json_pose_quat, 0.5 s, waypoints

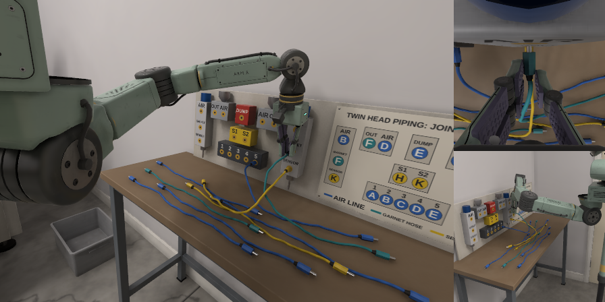R 784 -111 177, 24 -1 -97, -1 -100 0, 13. Base. Camera 166 -353 353, 76 58 -29, 63 -77 8
{"arm": {"position": [0.784, -0.111, 0.177], "rotation": [0.002, 0.992, -0.005, 0.123], "gripper": 0.013}, "base": [0.000, 0.000, 0.000]}

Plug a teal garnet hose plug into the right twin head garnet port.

{"arm": {"position": [0.794, -0.111, 0.176], "rotation": [0.002, 0.992, -0.004, 0.128], "gripper": 0.000}}
